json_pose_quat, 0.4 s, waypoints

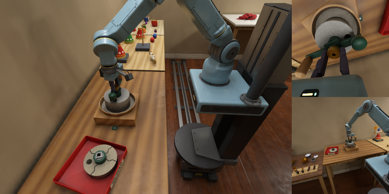R 574 241 165, 1 0 -100, 22 98 0, 31. Base. Camera 382 767 557, 7 -77 -64, -100 -8 -2
{"arm": {"position": [0.574, 0.241, 0.165], "rotation": [0.003, 0.110, 0.994, -0.002], "gripper": 0.031}, "base": [0.000, 0.000, 0.000]}

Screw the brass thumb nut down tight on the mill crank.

{"arm": {"position": [0.585, 0.231, 0.165], "rotation": [0.002, 0.559, 0.829, 0.000], "gripper": 0.025}}
